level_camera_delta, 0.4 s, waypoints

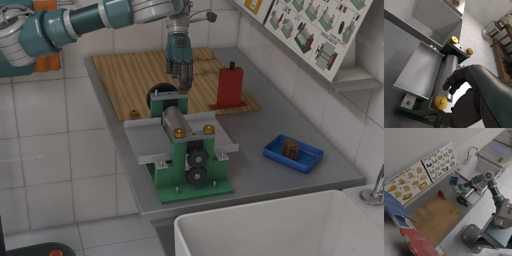R 13 694 1427, -1 100 0, 16 0 -99, 38, tips 15 20 124, 24 73 125, 6 73 125, -10 40 64, -22 39 58. Base. Camera 1739, 3 51 86, 100 -6 0

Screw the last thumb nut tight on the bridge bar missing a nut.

R459481532500428500500t500500500i500499500m500499500r500500501l500500502 B500500500
